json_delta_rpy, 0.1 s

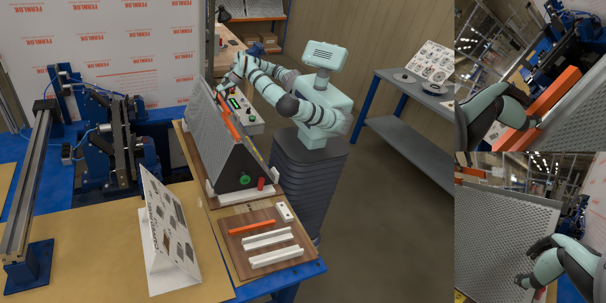R 319 -422 1155, 0 57 -82, 100 0 0, 40, tips 12 13 104, 17 65 105, 4 66 105. L 496 -51 1288, 0 1 -100, -100 1 1, 11, tips 13 -28 104, 17 -51 105, 4 -52 105. Base. Camera 903 1128 1984, -28 -73 -62, -95 32 5

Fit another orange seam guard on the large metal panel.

{"left": {"position": {"x": -0.1, "y": -20.6, "z": -2.5}, "rotation": {"roll": -0.1, "pitch": 0.0, "yaw": 0.2}, "grip": 0.00}}
